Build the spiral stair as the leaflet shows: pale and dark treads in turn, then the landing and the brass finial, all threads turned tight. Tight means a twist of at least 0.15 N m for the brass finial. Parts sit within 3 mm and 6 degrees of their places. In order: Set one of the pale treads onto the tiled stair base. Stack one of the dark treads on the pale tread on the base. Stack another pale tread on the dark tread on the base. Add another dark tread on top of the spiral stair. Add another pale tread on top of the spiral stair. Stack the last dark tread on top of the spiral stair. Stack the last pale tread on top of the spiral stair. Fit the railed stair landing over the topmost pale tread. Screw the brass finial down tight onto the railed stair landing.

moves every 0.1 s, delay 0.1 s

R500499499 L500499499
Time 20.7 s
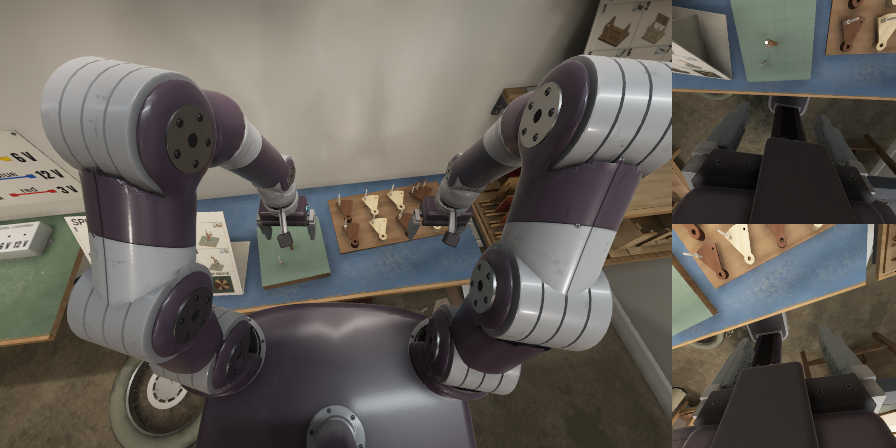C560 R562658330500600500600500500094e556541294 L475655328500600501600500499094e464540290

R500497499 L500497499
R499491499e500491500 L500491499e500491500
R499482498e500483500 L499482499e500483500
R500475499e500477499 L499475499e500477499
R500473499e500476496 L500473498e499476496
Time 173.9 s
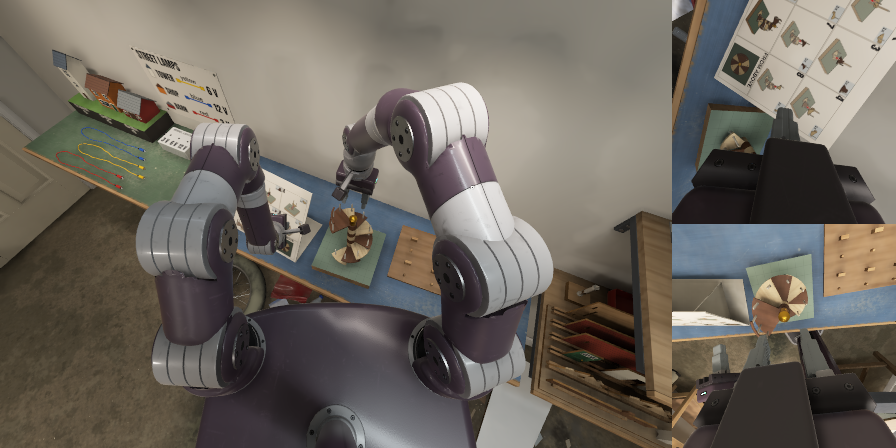C560 R515666359500600501594500467045e532559311 L462698360504577564504436577000e459585326

hold
hold
hold
hold
hold
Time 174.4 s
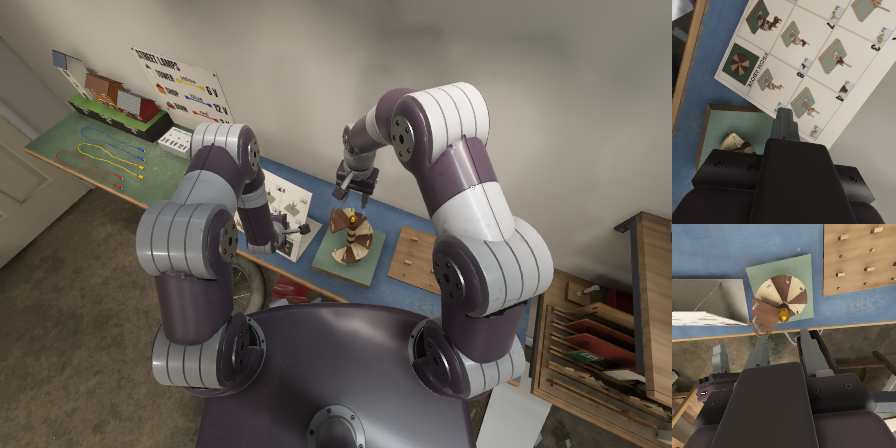C560 R515666359500600501594500467045e532559311 L462698360504577564504436577000e459585326

hold
hold
hold
hold
hold
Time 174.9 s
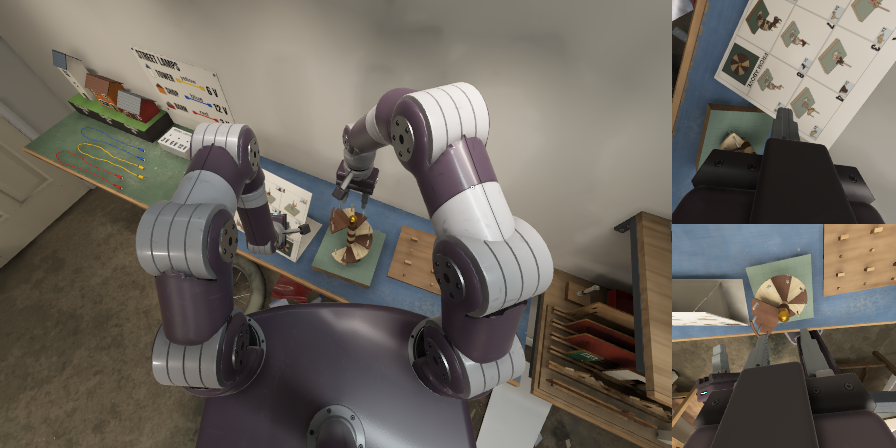C560 R515666359500600501594500467045e532559311 L462698360504577564504436577000e459585326

done
